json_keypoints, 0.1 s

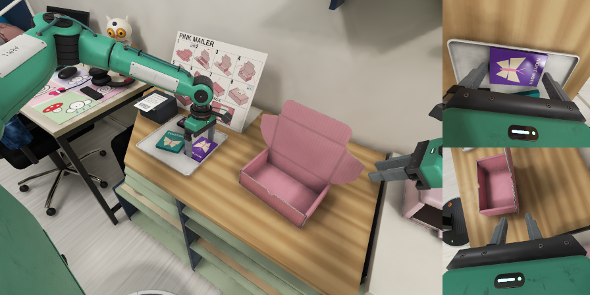R 691 -243 183, 2 63 -78, 100 -5 -2, 36. L 598 247 24, -11 -1 -99, -99 -8 11, 110. Base. Camera 201 -178 575, 55 46 -70, 65 -76 1
{"right": {"points": [688.3, -318.9, 275.7, 662.6, -241.9, 183.0, 718.7, -244.7, 182.1]}, "left": {"points": [611.0, 248.7, 143.6, 533.5, 241.8, 31.5, 662.3, 252.8, 17.2]}, "base": [0.0, 0.0, 0.000]}

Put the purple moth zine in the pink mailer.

{"right": {"points": [688.3, -319.1, 275.4, 662.7, -242.0, 182.7, 718.8, -244.9, 181.9]}, "left": {"points": [598.3, 246.9, 139.5, 529.6, 241.0, 21.8, 659.1, 252.1, 17.4]}, "base": [-0.1, 0.1, 0.000]}
